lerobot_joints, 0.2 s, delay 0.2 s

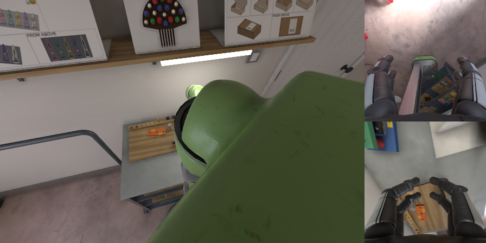R joints 61 -20 71 58 126 139 -54, 268 -545 983, -1 -1 -100, -48 88 0, 19, tips 18 -18 146, 18 17 146, -18 17 146, -18 -17 146. L joints 95 -29 91 53 66 -155 146, 47 570 1059, 0 0 -100, 100 -9 0, 126, tips 18 74 147, 18 -74 147, -18 -74 147, -18 74 147. Torso joints 821. Base. Head -60 52. Camera 69 -66 1662, 31 -54 -78, -87 -50 0
{"right_j1.pos": 61.4, "right_j2.pos": -20.5, "right_j3.pos": 70.9, "right_j4.pos": 58.3, "right_j5.pos": 126.1, "right_j6.pos": 139.3, "right_j7.pos": -53.8, "right_grip.pos": 15, "right_thumb_x.pos": 18.4, "right_thumb_y.pos": -18.0, "right_thumb_z.pos": 145.8, "right_index_x.pos": 18.4, "right_index_y.pos": 16.7, "right_index_z.pos": 145.6, "right_middle_x.pos": -18.4, "right_middle_y.pos": 17.0, "right_middle_z.pos": 145.6, "right_ring_x.pos": -18.4, "right_ring_y.pos": -17.3, "right_ring_z.pos": 145.9, "left_j1.pos": 95.0, "left_j2.pos": -28.9, "left_j3.pos": 90.8, "left_j4.pos": 53.3, "left_j5.pos": 65.9, "left_j6.pos": -155.0, "left_j7.pos": 145.8, "left_grip.pos": 100, "left_thumb_x.pos": 18.4, "left_thumb_y.pos": 74.0, "left_thumb_z.pos": 146.6, "left_index_x.pos": 18.4, "left_index_y.pos": -74.1, "left_index_z.pos": 146.5, "left_middle_x.pos": -18.4, "left_middle_y.pos": -74.1, "left_middle_z.pos": 146.5, "left_ring_x.pos": -18.4, "left_ring_y.pos": 74.1, "left_ring_z.pos": 146.5, "t1.pos": 821.3, "forward.pos": 0.0, "left.pos": 0.0, "turn_left.pos": 0.0, "pan.pos": -60.1, "tilt.pos": 51.6}

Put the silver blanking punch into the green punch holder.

{"right_j1.pos": 49.7, "right_j2.pos": -29.3, "right_j3.pos": 65.7, "right_j4.pos": 68.5, "right_j5.pos": 131.6, "right_j6.pos": 132.3, "right_j7.pos": -49.4, "right_grip.pos": 17, "right_thumb_x.pos": 18.3, "right_thumb_y.pos": -19.4, "right_thumb_z.pos": 146.2, "right_index_x.pos": 18.4, "right_index_y.pos": 18.8, "right_index_z.pos": 146.2, "right_middle_x.pos": -18.4, "right_middle_y.pos": 19.2, "right_middle_z.pos": 146.1, "right_ring_x.pos": -18.4, "right_ring_y.pos": -19.1, "right_ring_z.pos": 146.5, "left_j1.pos": 95.0, "left_j2.pos": -28.8, "left_j3.pos": 90.8, "left_j4.pos": 53.2, "left_j5.pos": 66.0, "left_j6.pos": -155.1, "left_j7.pos": 145.8, "left_grip.pos": 100, "left_thumb_x.pos": 18.4, "left_thumb_y.pos": 74.0, "left_thumb_z.pos": 146.6, "left_index_x.pos": 18.4, "left_index_y.pos": -74.1, "left_index_z.pos": 146.5, "left_middle_x.pos": -18.4, "left_middle_y.pos": -74.1, "left_middle_z.pos": 146.5, "left_ring_x.pos": -18.4, "left_ring_y.pos": 74.1, "left_ring_z.pos": 146.5, "t1.pos": 821.3, "forward.pos": 0.0, "left.pos": -0.1, "turn_left.pos": 0.0, "pan.pos": -60.2, "tilt.pos": 51.6}
